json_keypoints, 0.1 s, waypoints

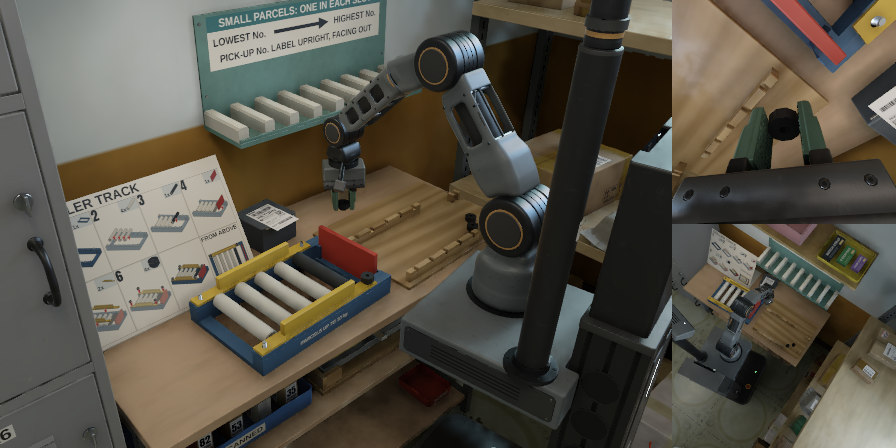R 515 -59 141, -1 -1 -100, 72 70 -1, 28. Base. Camera -284 970 852, 54 -67 -51, -78 -63 1
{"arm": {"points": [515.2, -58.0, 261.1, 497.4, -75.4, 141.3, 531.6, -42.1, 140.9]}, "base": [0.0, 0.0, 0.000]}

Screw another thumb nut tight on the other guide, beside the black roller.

{"arm": {"points": [537.8, 11.7, 257.8, 530.7, -8.4, 138.0, 545.3, 30.3, 137.7]}, "base": [-0.3, 0.0, 0.000]}
